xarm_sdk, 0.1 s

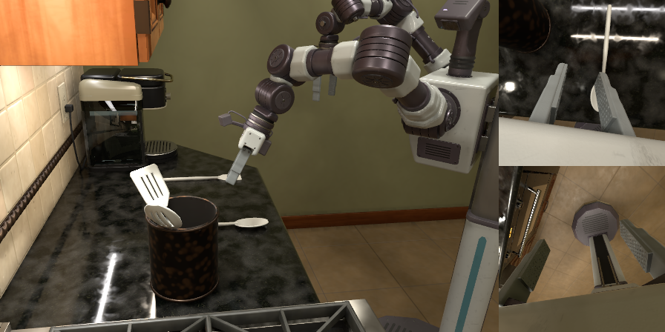R 443 54 271, 0 0 -100, 0 -100 0, 104. L 403 608 156, 26 39 -89, 57 -80 -19, 40. Camera -172 1334 567, 54 -75 -37, -81 -59 3
right.set_servo_cartesian([443.3, 54.0, 271.2, 179.9, 0.1, 0.1])
right.set_gripper_position(850)
left.set_servo_cartesian([402.6, 607.8, 156.3, -168.1, -25.2, 30.1])
left.set_gripper_position(327)

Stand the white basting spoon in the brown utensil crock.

right.set_servo_cartesian([443.2, 53.9, 271.3, 179.9, 0.1, 0.1])
left.set_servo_cartesian([417.2, 580.2, 107.3, -175.2, -31.6, 38.8])
